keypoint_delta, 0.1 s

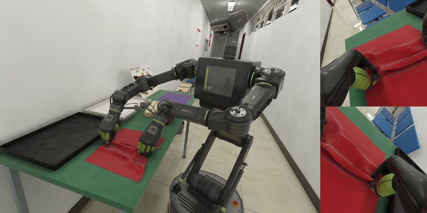R -212 441 703, -5 100 3, -35 1 -94, 0, tips 16 40 122, 17 55 123, 7 45 63, -10 43 57, -22 42 51. L -58 441 643, -25 96 10, 35 -1 94, 0, tips 16 -40 123, 17 -55 124, 7 -44 64, -10 -42 57, -22 -42 52. Base. Camera 1235, 2 33 94, 100 -6 0

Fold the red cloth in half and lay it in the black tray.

R500502500500500503500500503t501504498i501495498m500501500r500500500l500500500 L500502501500501500500501500t500493498i501508497m500500500r500500499l500500500 B500500500
